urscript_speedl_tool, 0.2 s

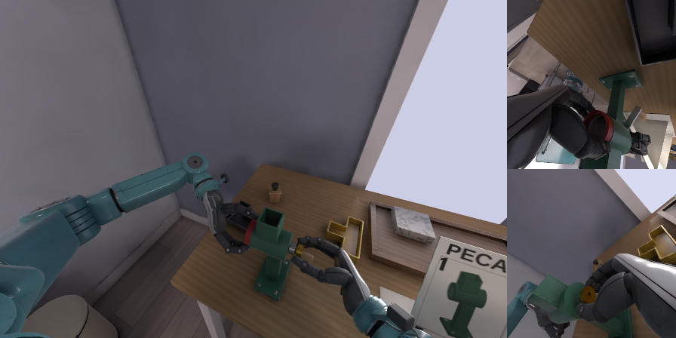R 103 394 242, -91 1 42, 41 15 90, 34, tips 15 22 124, 21 71 125, 4 71 125. L -8 395 295, 91 0 -42, 30 -71 63, 53, tips 16 -12 124, 22 -80 125, 4 -80 125. Base. Head 27 36. Camera 543, 0 58 81, 100 0 0

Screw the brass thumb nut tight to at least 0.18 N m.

speedl(in_tool([0.000, -0.001, -0.002, 0.00, 0.01, -0.03]), a=5) # right
rq_move(166) # right
set_thumb([0.000, 0.000, 0.000]) # right
set_index([0.000, 0.000, 0.000]) # right
set_middle([0.000, 0.000, 0.000]) # right
speedl(in_tool([-0.002, 0.001, 0.000, 0.00, -0.01, -0.07]), a=5) # left
rq_move(156) # left
set_thumb([0.000, 0.000, 0.000]) # left
set_index([0.000, 0.000, 0.000]) # left
set_middle([0.000, 0.000, 0.000]) # left
set_base([0.000, 0.000, 0.00])
set_head([0.00, 0.00])
